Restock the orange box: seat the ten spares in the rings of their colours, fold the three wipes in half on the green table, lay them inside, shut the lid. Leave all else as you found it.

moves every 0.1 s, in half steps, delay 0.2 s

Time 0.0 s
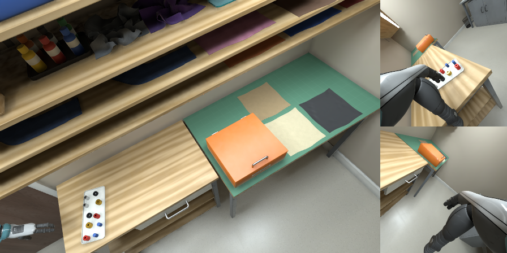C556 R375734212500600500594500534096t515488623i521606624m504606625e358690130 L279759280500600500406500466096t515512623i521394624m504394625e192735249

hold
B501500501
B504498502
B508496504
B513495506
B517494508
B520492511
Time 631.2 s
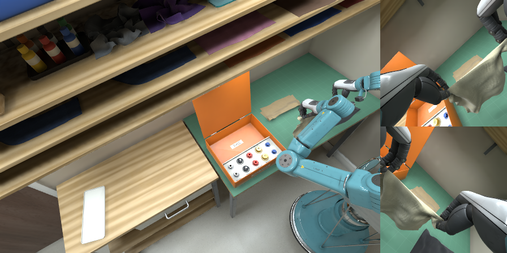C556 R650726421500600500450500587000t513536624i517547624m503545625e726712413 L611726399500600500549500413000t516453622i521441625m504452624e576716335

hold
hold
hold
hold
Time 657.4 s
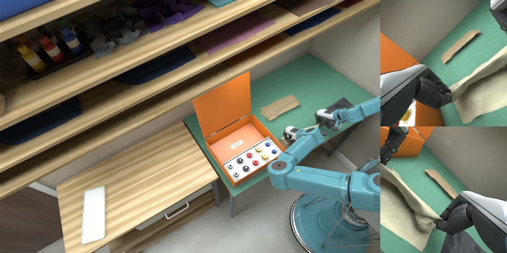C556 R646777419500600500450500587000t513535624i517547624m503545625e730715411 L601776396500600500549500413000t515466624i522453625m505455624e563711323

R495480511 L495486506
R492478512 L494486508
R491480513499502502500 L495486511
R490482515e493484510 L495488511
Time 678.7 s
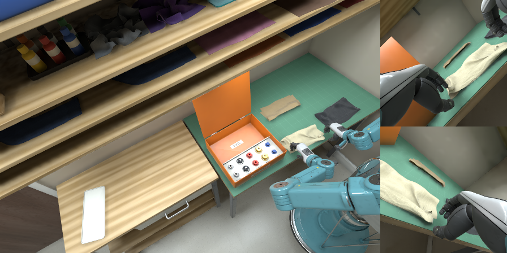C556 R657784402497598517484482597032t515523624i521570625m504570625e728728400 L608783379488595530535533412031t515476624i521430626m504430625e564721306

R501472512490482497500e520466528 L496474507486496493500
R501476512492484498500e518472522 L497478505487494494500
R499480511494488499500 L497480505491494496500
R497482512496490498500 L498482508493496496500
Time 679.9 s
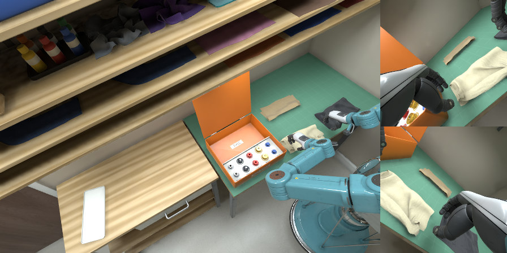C556 R655770411498600504458496591032t515523624i521570625m504570625e736713412 L605770384496600507546509411031t515476624i521430626m504430625e560712315

R486490529498494499500 L488490525495496497500
R486492529496494500500 L487490527495498497500
R486494529496494498500 L488494525495498497500
R487496527498494499500e495484511 L489496523496498498500
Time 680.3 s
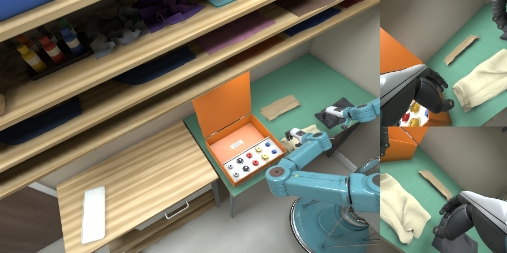C556 R653768417499600502454498589032t515523624i521570625m504570625e735711413 L603768389498600503548504412031t515476624i521430626m504430625e560711318

R488496521 L491496518496498498500
R493498514498498499500 L494498513
R496500507500498500500 L496498507
hold
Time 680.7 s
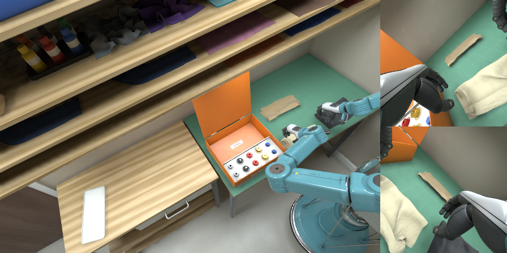C556 R650767421500600500451500587032t515523624i521570625m504570625e734708415 L601767393499600500549501413031t515476624i521430626m504430625e561710320

hold
hold
hold
R497508496t500501500i500499500 L497508505498500499500t500502500i500498500m500498500
R495518493t500505499i500497499m500499500 L496516513
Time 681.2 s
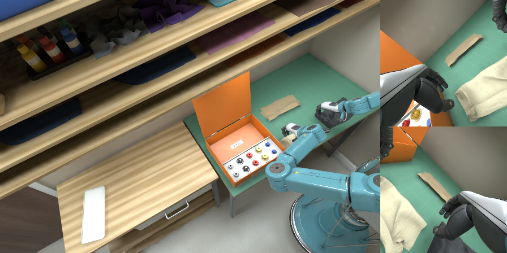C556 R650767422500600500450500587032t515523624i521570625m504570625e734708415 L600767394500600500549500413031t515476624i521430626m504430625e561709321

R492528489t500502500i500498500m500498500 L494526522498502499500
R493536488500498500500t500502500m500499500 L493534523498504499500e508502511
R493540488t500506499i500496499m500498499 L493540523499504497500
R490540488500498500500t500499500i500499500m501500500 L495540524499504497500
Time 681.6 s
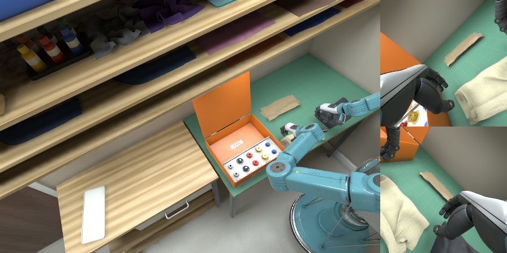C556 R649771421500600500450500587027t515526624i521568625m504569625e733710414 L600770396500600499549499413034t515478624i522429626m504429625e562710322

R491540491t500503500i500497500m500498500 L497544519498504499500
R493542492502498501500t500498501i500502501m500499501 L501542516498504499500
R494538495t500501500i500499500m500500501 L500538513498504499500
R495532496500498500500t500498500i500502500m500500501e491508496 L502532510
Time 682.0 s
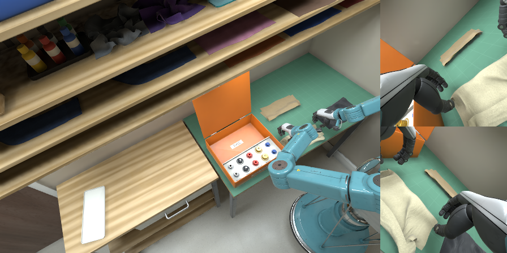C556 R647780418500600500449500586023t515528624i521565625m504568625e730716411 L599780401501600497546497411034t515478624i522429626m504428625e566713325

R495522497500498500500t500498500 L500526504500502500500
R496516498 L500518504
Rm500500499 L501508503
hold
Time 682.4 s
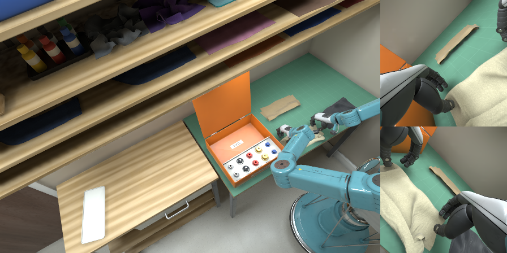C556 R646786418500600501448499585025t515527624i521567625m504568626e728717410 L599786403502600496544496410034t515478624i522429626m504428625e567715325

R500500500 L500500500
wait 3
R500502500 L500502500
R500504500 L500504500
R500506500 L500506500
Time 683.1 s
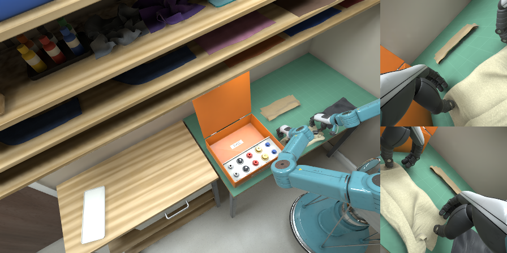C556 R646787417500600501448499585026t515526624i521567625m504568625e728718409 L599787403502600496544496410034t515478624i522429626m504428625e568715326

R500506500 L500506500
R500506500 L500508500
R500506500 L500508500
R500508500 L501508498
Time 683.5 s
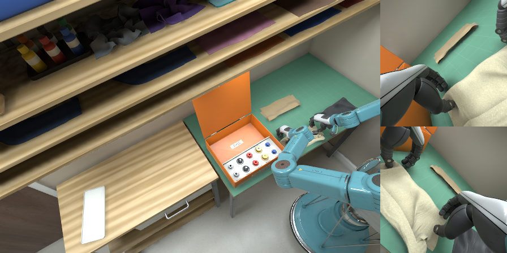C556 R646788418500600501448499585026t515526624i521567625m504568625e728718409 L599788403502600496544496410034t515478624i522429626m504428625e569716326

R500508500 L501506498
R501506498 L500506500
R500506500 L500506500
Rm500501501 L500508500
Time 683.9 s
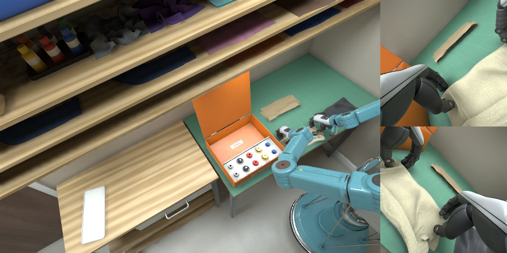C556 R646790418500600501448499585026t515526624i521567625m504567625e728719409 L599790403502600496544496410034t515478624i522429626m504428625e569717326

R500504500 L500508500
R500504500 L501508498498500499500
hold
Li500499500
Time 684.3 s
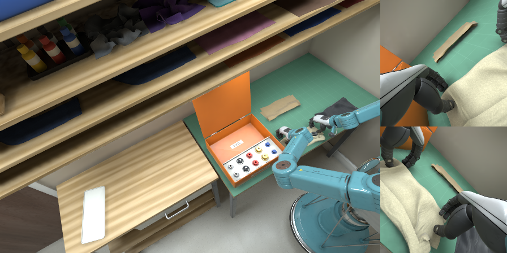C556 R646790417500600501448499585026t515526624i521567625m504567625e728719408 L599790404502600497544497410034t515478624i521429625m504428625e569717325

hold
Rt500500501 L501508498
Li500498500
hold
Rt501500500
hold
Li500498501
Lm501500501
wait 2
Li500497501
R500506500498500499500t501499500 L501508498502500501500
L502508496
hold
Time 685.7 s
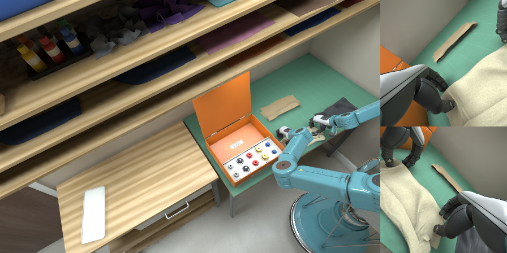C556 R646790417500600501448499585026t515527624i521567625m504567625e728719408 L599790404502600497544497410034t515478624i521429625m504429625e569717325

R500506500
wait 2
Li500496500
Lm499500499
hold
Rt502500500 Lt501500501
Rt501501500i500499500m500499500 Lt501499500i500499500m500501500
Rt500505500i500496500m500496500 Lt501496500i500504500m500504500
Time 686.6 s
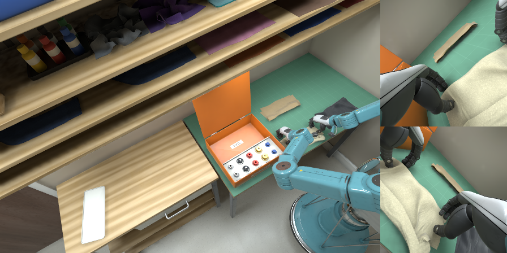C556 R646790418500600500448500585026t515526624i521567625m504567625e728719408 L599790403501600499544498410034t515477624i521428625m504429625e569718325

R500508500 L500508496t500495500
Ri500496500m500496500 Lm500504500
Rt501503500i500495500m500495500 L501508494t500496500i500505500m500504501
R502506501t501501500i500495500 L504508493t500495500i500506500m500504501
Ri500495500m500495500 L504508493i500507500m500505500
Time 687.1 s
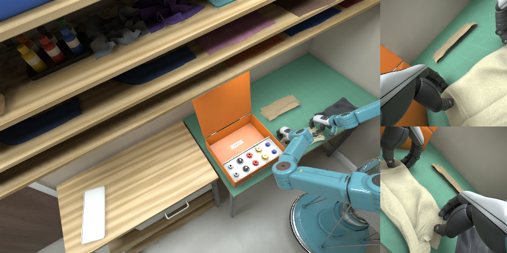C556 R645790417500600500448500585021t514528625i521563625m504563625e727719408 L599790403501600499544499410028t515473624i521428626m504433625e569718325

Ri500495500m500495500 L503508490t500496500i500508499m500506500
Ri500494500m500495500 L503510490t500496500i500510499m500506500
Ri500494500m500495500 L503510490t500496500i500509499m500505500
Ri500493500m500495500 Lt500496500i500508499m500506500
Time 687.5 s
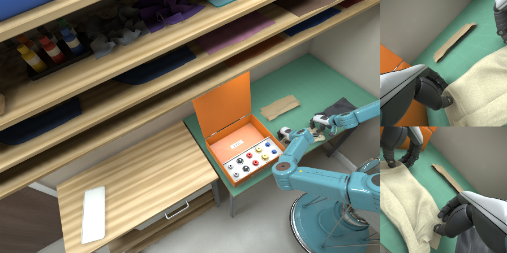C556 R645790418500600500448500585015t515527625i521558626m504558625e727719409 L600790403501600499544499410018t515468624i521431626m504439626e569718324

Ri500492499m500495500 L503510490t500496500i500509499m500506500
Ri500492498m500495500 L503510490t500495500i500509499m500506500
R502508496m500494500 L503510488t500495500i500509499m500507499
Rt500505499m500499499 Lt500494500i500509499m501507499
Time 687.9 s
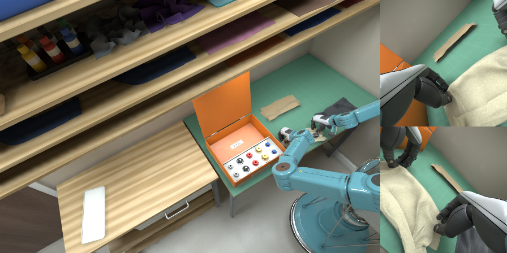C556 R645790418500600500448500585008t515528625i521550626m504551625e728719409 L600790402501600499544499410008t515464625i521437626m504446626e569718324

Rt501510498i499495498m500499499 L503510490t500494500i500506500m501507499
Rt501515496i499491496m500498498 L503512488t500492499i500507499
Rt502515496i499491496m501497498 L506512487498500499500t500495499i500508499
R503508499t502514496m501497499 L506512487t500497498i500509498m500505497
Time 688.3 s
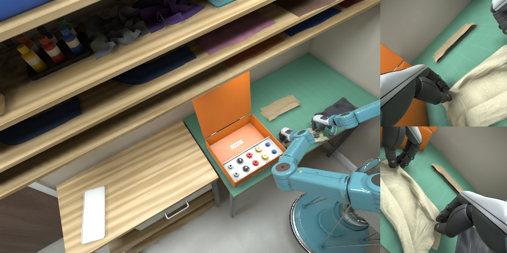C556 R645790418500600500448500585001t514532624i521546624m504548624e727719408 L600790401501600499544499410001t515461626i521444627m504447628e569718323

Lt500495498i499505498
L502510492t500488496i499507497m500507497
Rm500498499 Lt501483495i498510496m501508497
Rt503512497 Lt501481493i499512495m501509496
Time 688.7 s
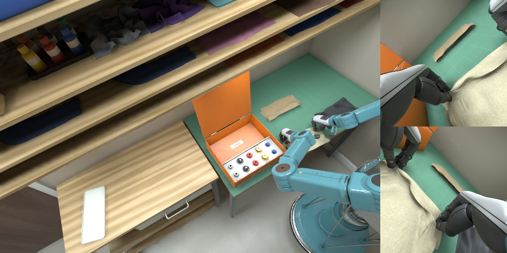C556 R645791417500600500448500585000t514535623i520541622m505547624e727719408 L601790401501600499544499410000t515462625i522446627m504448627e569718323

Lt502482494
hold
Rm500497499
Lt501482494
R502504501 L501504494
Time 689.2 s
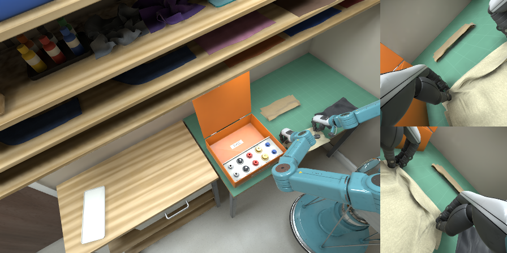C556 R645791417500600500448500585000t513535624i521542622m505547624e727719408 L601790400501600499544499410000t515461625i522446626m503448627e569718323

R502498501 L501500494
R502490501 L500490496
R501480503 L501482498
R499476502 L500476500501498503500
R499476502 L501476498
